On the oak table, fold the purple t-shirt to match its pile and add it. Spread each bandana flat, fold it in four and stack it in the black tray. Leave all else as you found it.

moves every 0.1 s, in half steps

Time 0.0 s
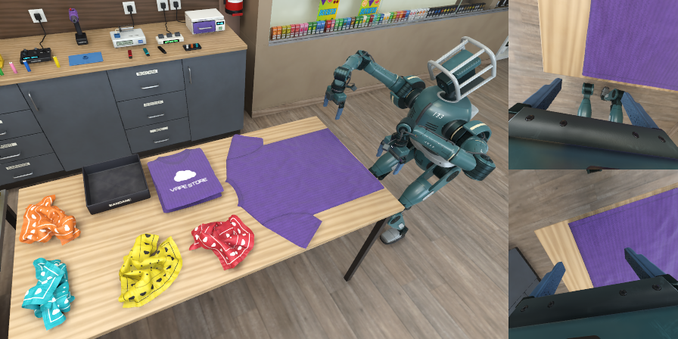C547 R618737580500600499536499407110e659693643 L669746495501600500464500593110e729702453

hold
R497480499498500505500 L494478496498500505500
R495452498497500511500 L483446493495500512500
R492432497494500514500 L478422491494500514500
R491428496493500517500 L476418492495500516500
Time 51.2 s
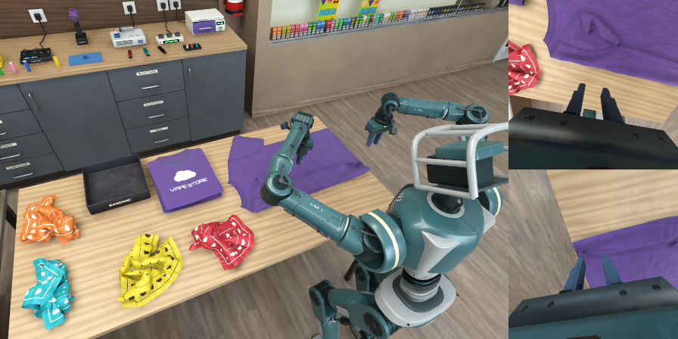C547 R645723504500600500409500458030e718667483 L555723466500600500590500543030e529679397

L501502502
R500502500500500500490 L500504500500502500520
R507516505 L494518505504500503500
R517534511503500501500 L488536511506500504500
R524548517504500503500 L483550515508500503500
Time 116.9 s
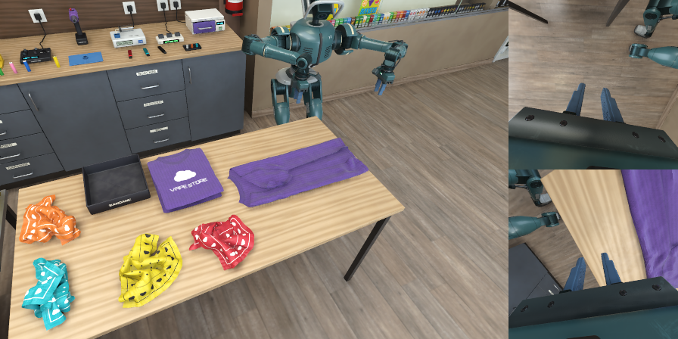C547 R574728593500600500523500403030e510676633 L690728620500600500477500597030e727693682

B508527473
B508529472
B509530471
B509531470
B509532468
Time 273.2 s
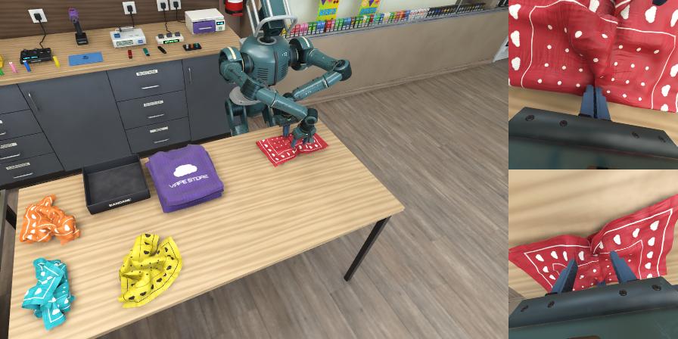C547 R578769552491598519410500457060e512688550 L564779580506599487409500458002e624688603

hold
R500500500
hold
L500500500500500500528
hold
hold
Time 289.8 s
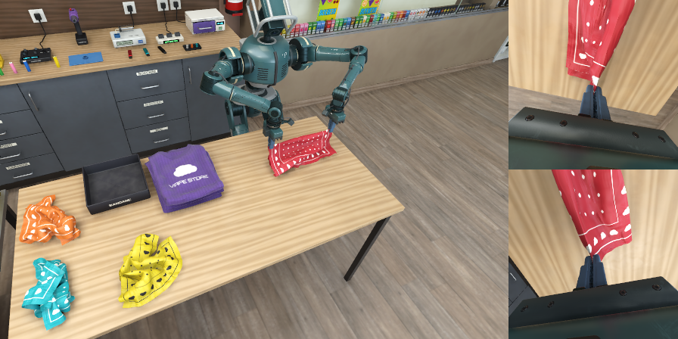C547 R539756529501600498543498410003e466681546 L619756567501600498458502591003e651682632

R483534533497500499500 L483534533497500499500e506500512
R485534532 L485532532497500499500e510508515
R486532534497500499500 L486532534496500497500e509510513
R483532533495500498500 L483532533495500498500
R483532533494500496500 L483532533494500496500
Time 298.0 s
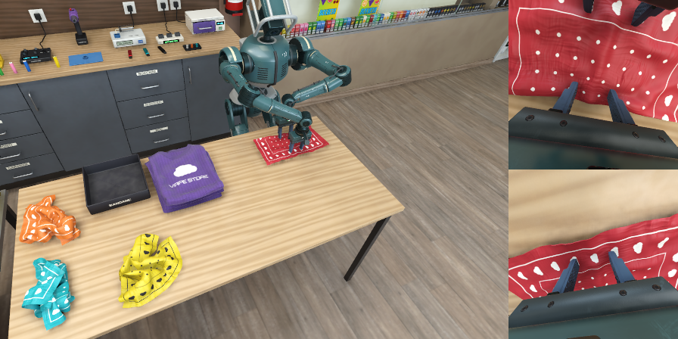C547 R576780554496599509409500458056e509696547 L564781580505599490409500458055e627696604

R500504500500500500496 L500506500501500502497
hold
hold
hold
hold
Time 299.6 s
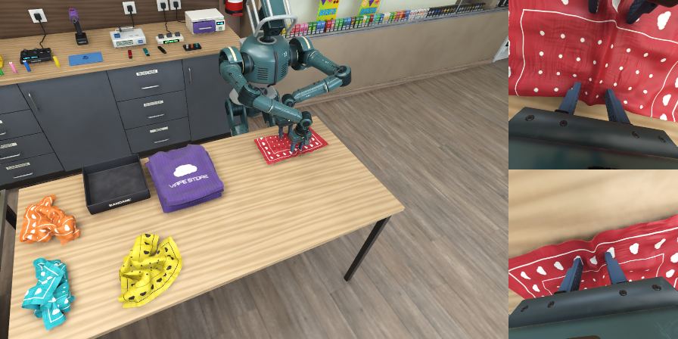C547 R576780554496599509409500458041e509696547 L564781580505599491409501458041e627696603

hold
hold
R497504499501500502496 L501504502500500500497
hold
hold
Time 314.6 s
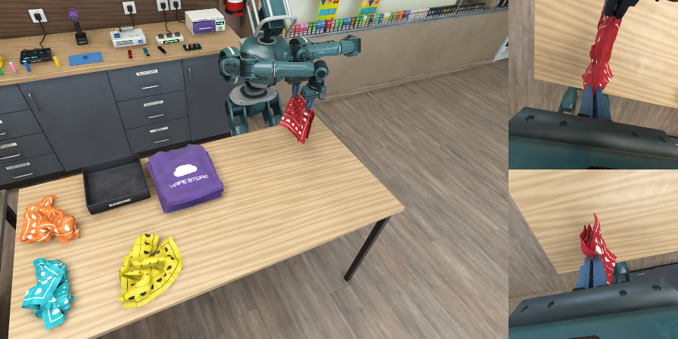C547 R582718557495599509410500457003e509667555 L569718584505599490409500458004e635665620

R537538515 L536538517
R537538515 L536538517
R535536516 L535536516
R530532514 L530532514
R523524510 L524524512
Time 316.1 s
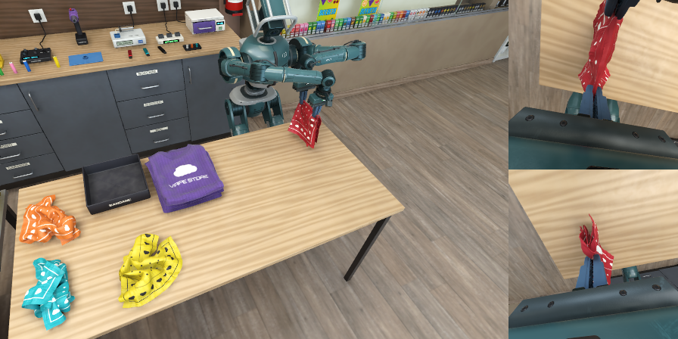C547 R592729562495599509409500457003e519672558 L580730589505599491409500458004e644673627

B499492500
B499491500
B500490500
B500488500
B499486500
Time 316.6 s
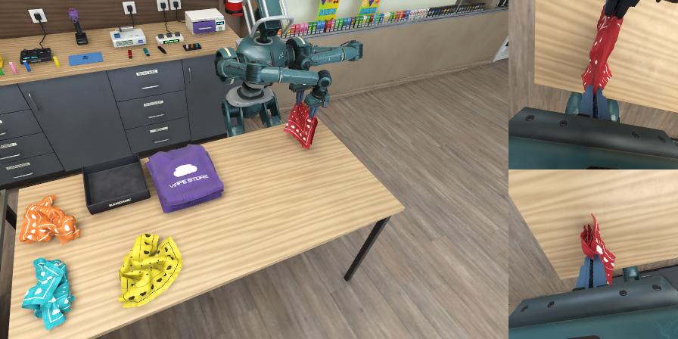C547 R588729560495599509409500457003e514672556 L575730586505599491409500458004e639673625

B499484500
B499483500
B499481500
B499480500
B499478500
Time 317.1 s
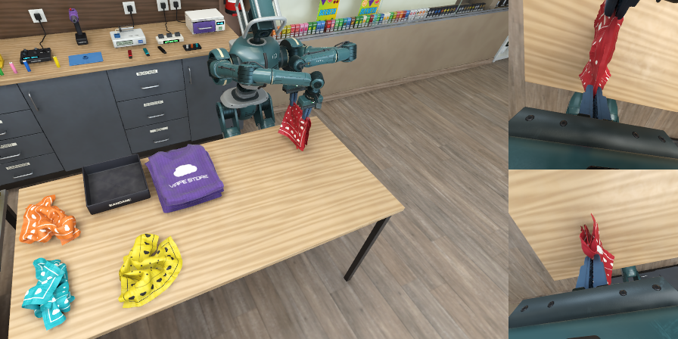C547 R578729556495599509409500457003e505672552 L566730583505599491409501458004e630673621

B499477500
B499476500
B499475500
B499473500
B498471500
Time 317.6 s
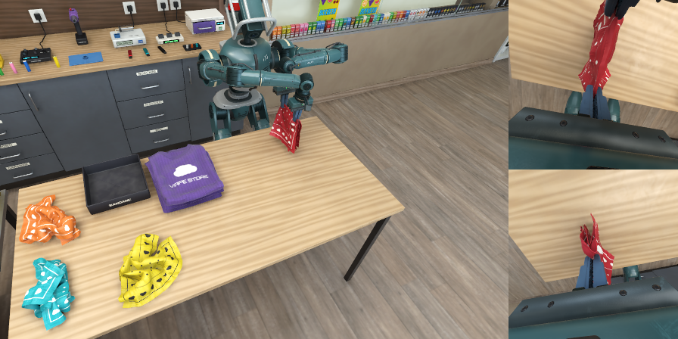C547 R566729551495599509409500457003e493672547 L553730578505599491409500458004e617673616

B498470500
B498470500
B499469500
B499467500
B498466499
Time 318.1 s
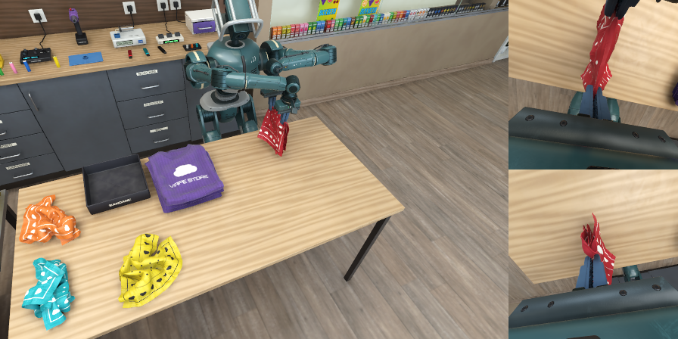C547 R550729545495599509409500457003e477672540 L538730571505599491409500458004e602673609

B498465499
R500500500 B498464500
B498464500
B498463500
B499462500
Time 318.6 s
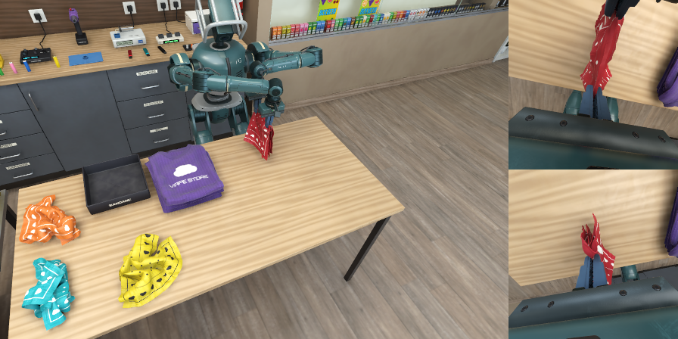C547 R531729537496599509409500458003e458672533 L519730564505599491409501458004e583673602

B499462500
B498461500
B498461500
B498460500
B498460500
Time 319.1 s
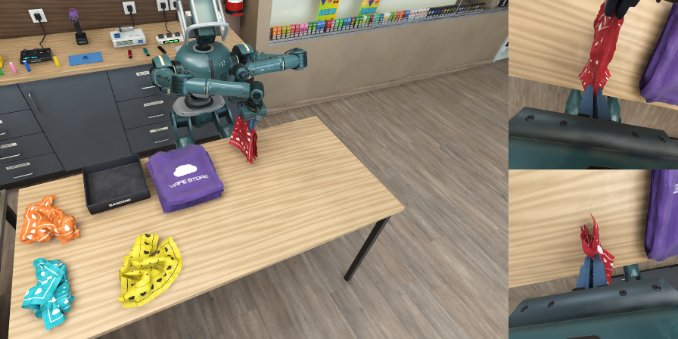C547 R512729529496599509409500458003e438672525 L499730555505599491409501458004e563673593

B498460500
B498460500
B498459500
B498459500
B498459500
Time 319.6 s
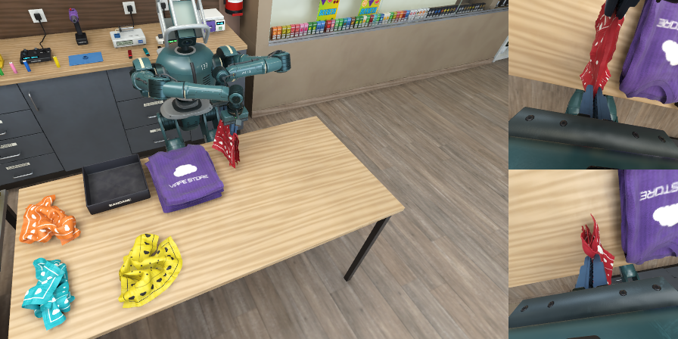C547 R491729520496599509409500458003e418672516 L478730547505599491409501458004e543673585

B498460500
B498460500
B498460500
B498460500
B498460499
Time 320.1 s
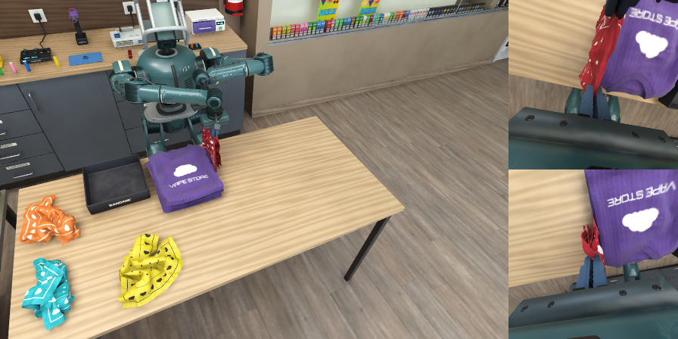C547 R470729512496599509409500458003e397672508 L458730538505599491409501458004e522673577

B498461499
B498462500
B498462500
B498462500
B498463500
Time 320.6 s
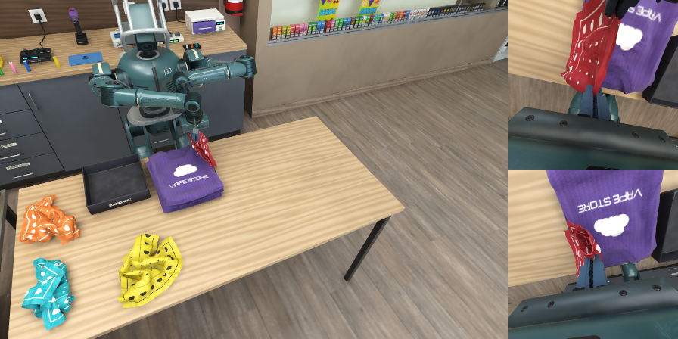C547 R450729504496599509409500458003e377672500 L438730530505599491409501458004e502673568

B498465500
B498466500
B499466500
B499467500
B498468500
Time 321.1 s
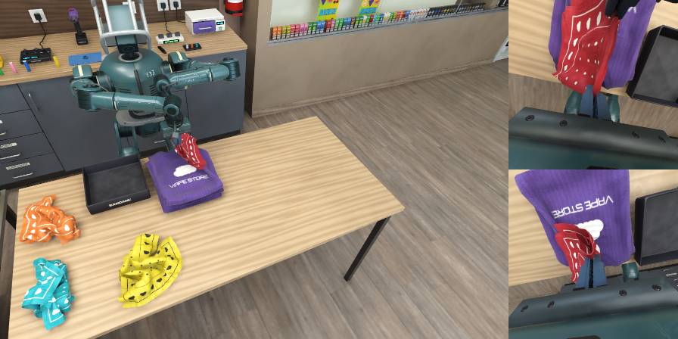C547 R433729497496599509409500458003e360672493 L420730523505599491409501458004e485673561

B498469500
B499470500
B499471500
B498473500
B498474500
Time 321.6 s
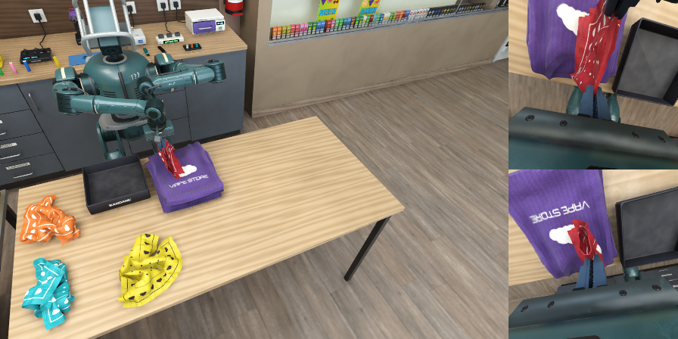C547 R418730491496599509409500458003e345672487 L405730517505599491409501458004e470673555

B499475500
B499476500
B499478500
B499480500
B499481500
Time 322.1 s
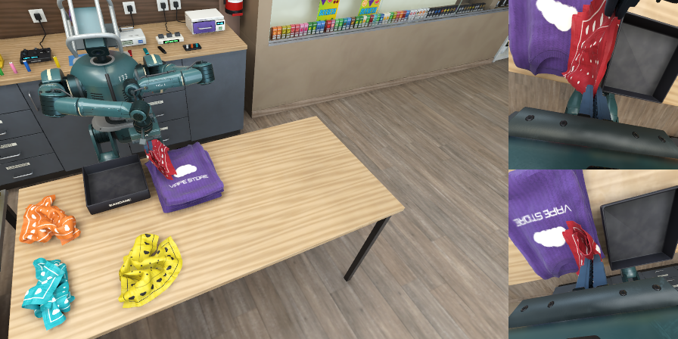C547 R406729486496599509409500458003e333672482 L394730512505599491409501458004e458673550

B499483500
B499484500
B500486500
B500487500
B499489500
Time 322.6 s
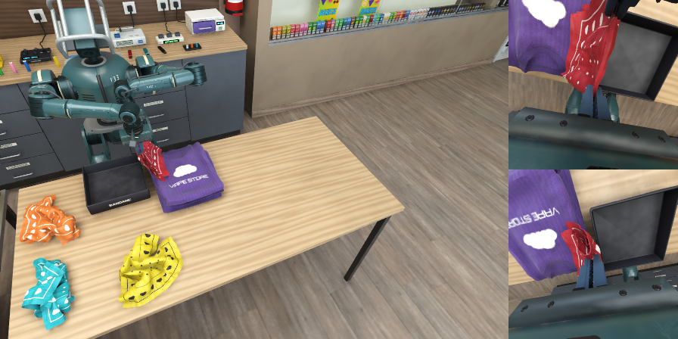C547 R398729483496599509409500458003e325672478 L386730509505599491409501458004e450673547

B499490500
B500492500
B500494500
B500496500
B500497500
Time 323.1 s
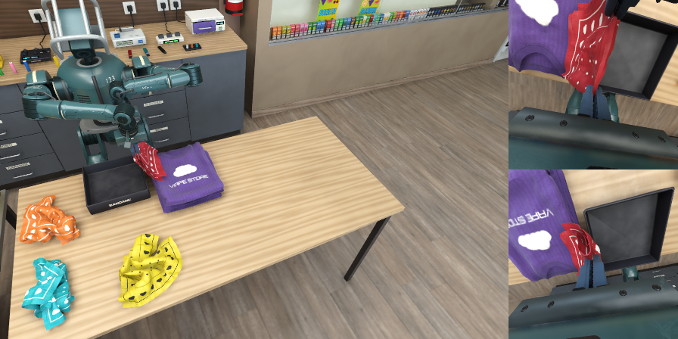C547 R395730481496599509409500458003e321672477 L382730507505599491409501458004e446673546

hold
hold
hold
hold
hold
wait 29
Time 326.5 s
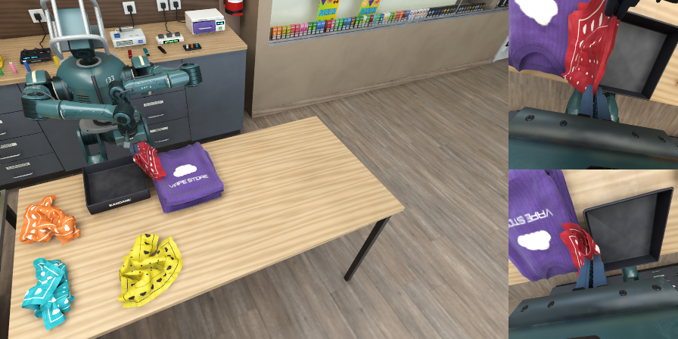C547 R394729481496599509409500458003e321672477 L382730507505599491409501458004e446673545

R491504496 L491504496
R482510491 L482510491
R476512488 L477512490
R477514490 L475514490
R476514488 L474516489
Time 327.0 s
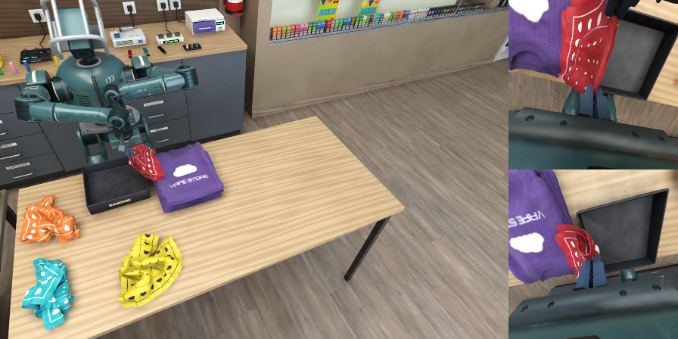C547 R389732479496599509409500458003e316673474 L377733505505599491409501458004e443673541

R473516487 L472516490
R470518486 L471516488
R470520486 L471518488
R470520486 L469522487
R470522486501500497500 L469524487
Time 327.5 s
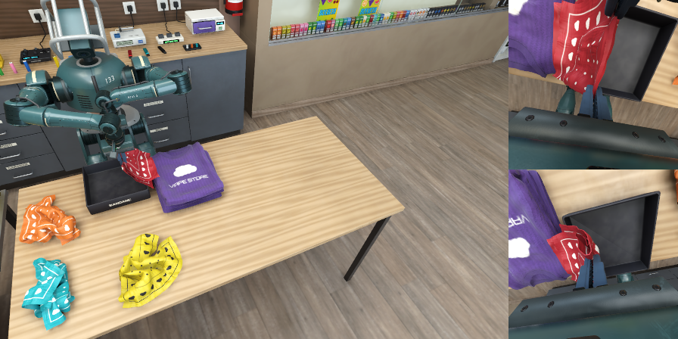C547 R381737475496599509409500458003e309674470 L369738501505599491409501458004e436675533

R469524484 L469524487502500499500
R469526484501500497500 L469526487
R469528484503500496500 L469528487501500497500
R468530485 L469530487503500496500
R468530485501500497500 L468530485503500496500
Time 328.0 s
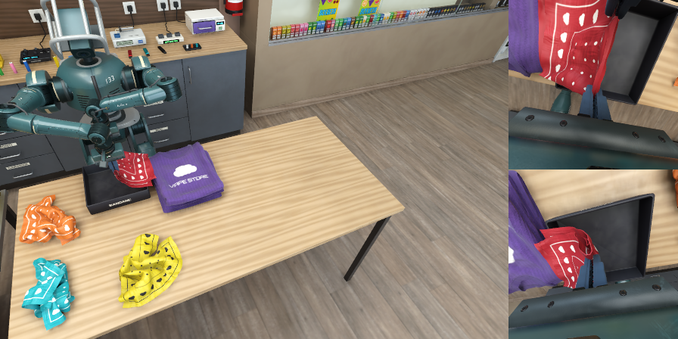C547 R372745471499599511409504458003e299678466 L360746497508599493409504458004e427678524

R469532484501500497500 L468532485
R470532486502500495500 L469532487501500497500e460508475
R470532486502500495500 L469532487503500496500
R470532486502500495500 L469532487502500495500
R470534486503500496500 L471532488502500495500
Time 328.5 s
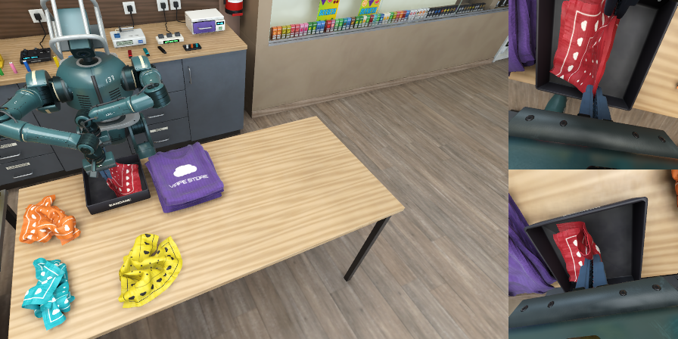C547 R364754467503599513410508458003e289682463 L352755493512599494410509458004e416682517

R473534487502500495500 L474532489503500496500
R476532488502500495500 L474532489503500496500
R477532490502500495500 L475534490503500496500
R478532489502500495500 L478534491503500496500
R481534489502500495500 L480532492502500495500
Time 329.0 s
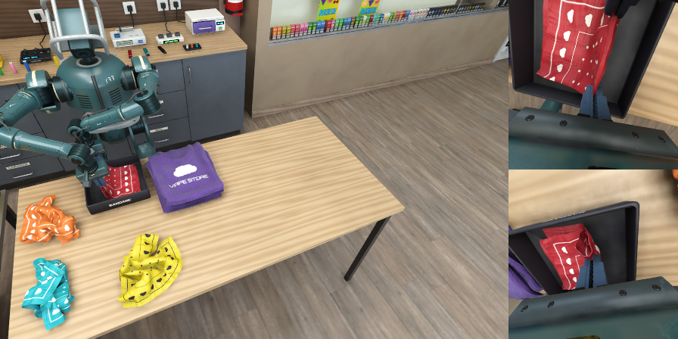C547 R358763464508599515410513458003e281688462 L345764490516599497410513458004e406687513

R482534491502500495500 L482532491502500495500
R485532492503500496500 L483532493503500496500
R487530493503500496500 L486530494501500497500
R490528494501500497500 L489530497501500497500
R491528496 L489528497
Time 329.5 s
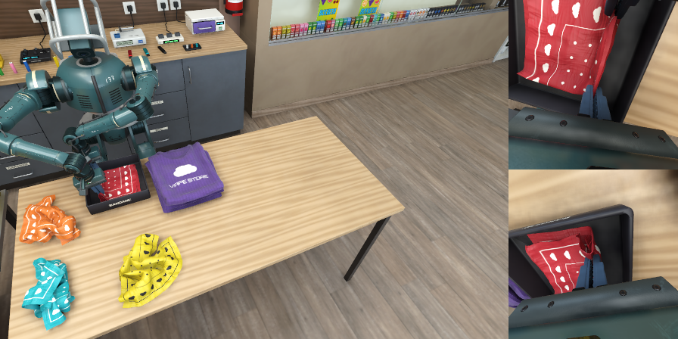C547 R354772462511598517411517458003e277693461 L341773489520598498411517458004e398693510

R491526496499500498500 L492526497
R494524496 L495522498
R496514497 L496514500
hold
hold
hold
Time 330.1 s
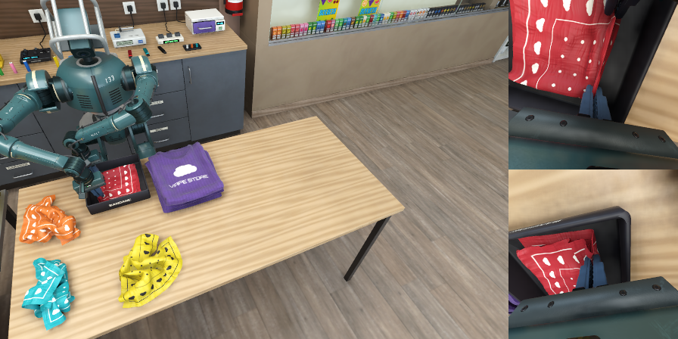C547 R353776461511598517411517458003e276696461 L340776488520598498411517458004e396696510

R496502497 L497502499
R494504496500500500517 L492502497500500500516
R494504496
hold
hold
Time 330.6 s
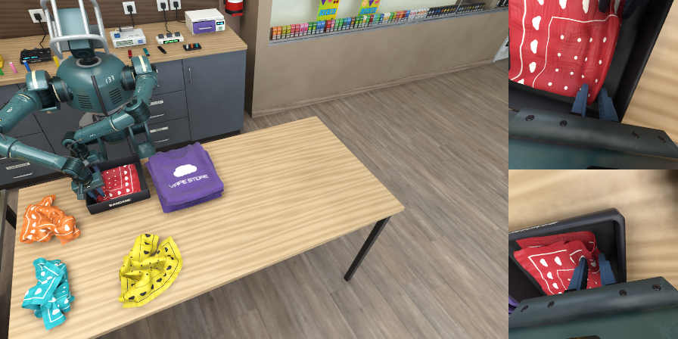C547 R352776461511598516411517458020e275696461 L339777488520598498411517458020e395697510

R501496502 L502496499
R498482501498500505500e507480501 L496484497499500503500e505484502
R496466497496500509500 L495470498497500508500
R496456497495500512500 L497458499495500512500
R495450498495500512500 L499454498495500512500
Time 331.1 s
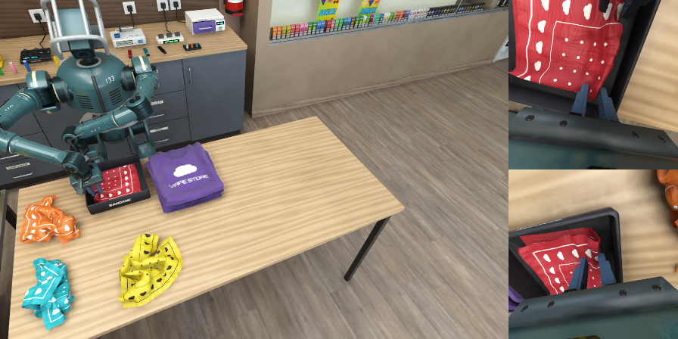C547 R351768460505599513410510458020e277691462 L338769487514599495410510458020e398693510

R495444496495500512500 L502450499495500512500
R496442493495500512500 L505446502495500512500
R498442492494500510500 L509444504497500511500
R499442489492500506500 L512446505498500510500e531470513
R502444481492500502500 L514448506501500506500
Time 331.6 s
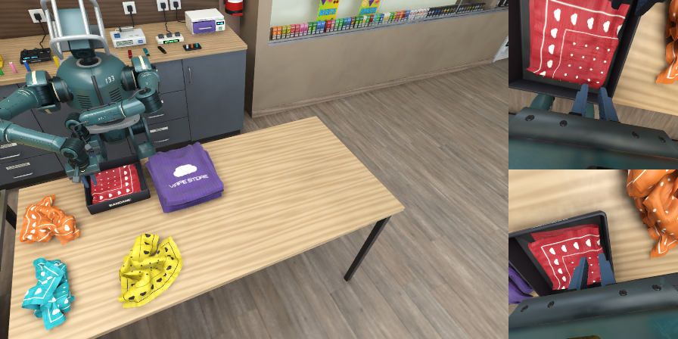C547 R350752458497600507410500457020e278682463 L340755488504600492409500458020e407686514

R505446475492500497500 L520448508504500503500
R508448467494500496500 L530450509505500502500
R511450461494500496500 L536452513
R516452456492500497500 L540454513505500502500
R517454451491500496500 L544458516
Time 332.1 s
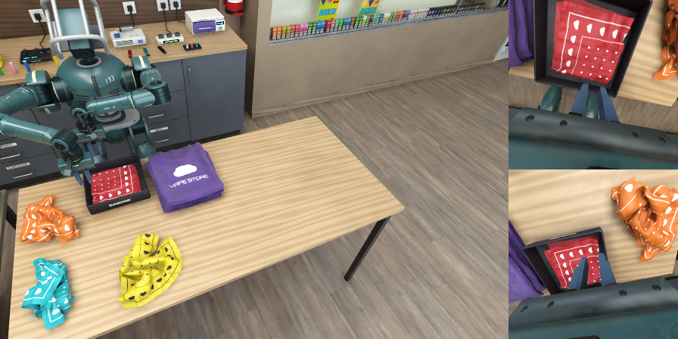C547 R353739448500600500410500457020e279676464 L349741491502600496409500458020e417680518

R518460448491500496500 L547462516504500500500
R519466445494500496500 L548466516505500502500
R519470445495500498500 L548468516
R520474447494500496500 L548472516503500501500e539486532
R519478450494500496500e531492504 L544478516504500500500e536488531
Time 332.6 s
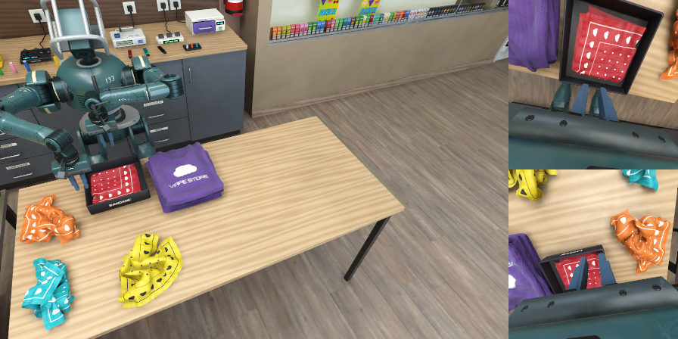C547 R358730433503600494410500457020e286675465 L362732496500600499409500458020e429676527

R517482455495500498500 L539484514
R511488474 L524490508
R503498492
hold
hold
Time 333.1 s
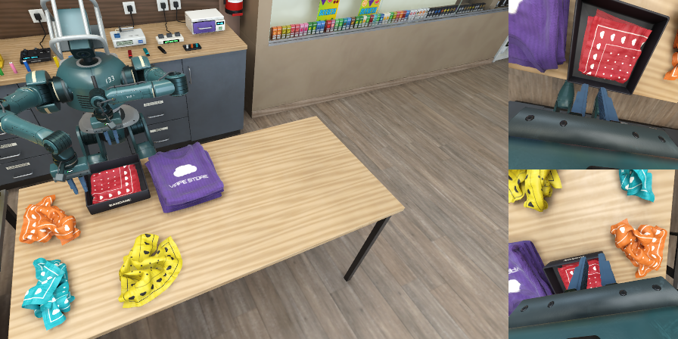C547 R360728428504600492410500457020e290674466 L367731497500600500409500458020e434676530

hold
hold
B503502500
B512509500
B524517500
L505502497501500502500 B533524500
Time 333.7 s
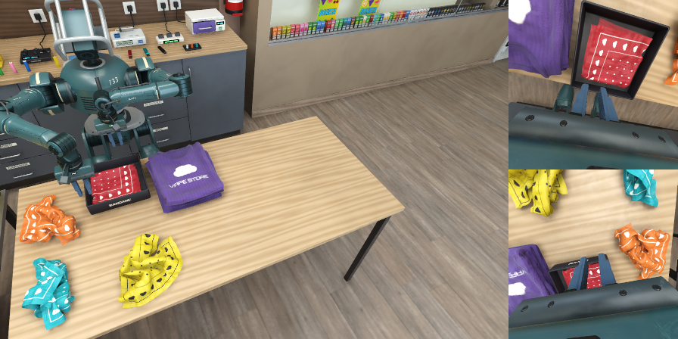C547 R367728424504600492409500458020e295674463 L374731493501600500409500458020e439676527

L504502498 B536527500
B534525500
B526519500
B514510500
hold
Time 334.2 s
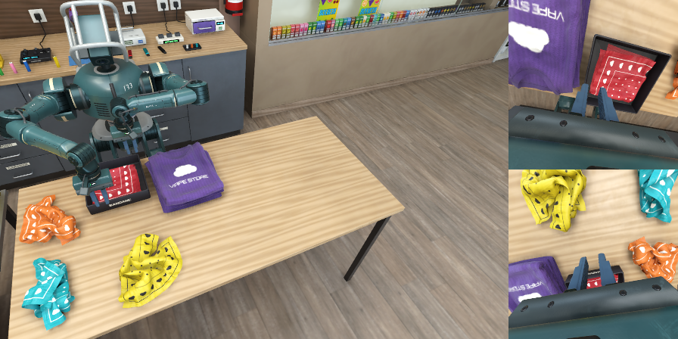C547 R383728416503600493409500457020e313674453 L389731485500600500409500458020e456676518

hold
hold
hold
hold
hold
